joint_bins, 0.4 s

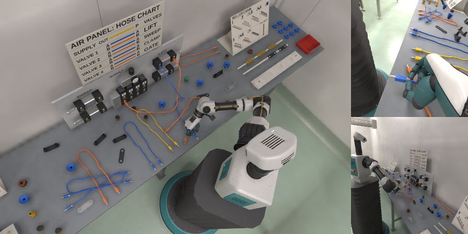R joints -27 59 119 92 -59 -36, 241 -273 900, -30 25 -92, 61 79 2, 0, tips 18 36 106, 19 54 108, 7 45 63, -10 43 56, -22 42 51. Torso joints 462. Base. Camera 284 337 2301, 7 -43 -90, -92 -37 11

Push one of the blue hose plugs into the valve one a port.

154 85 119 133 122 166 1 128 128 128 128 128 128 128 128 128 128 128 128 128 128 128 128 128 128 128
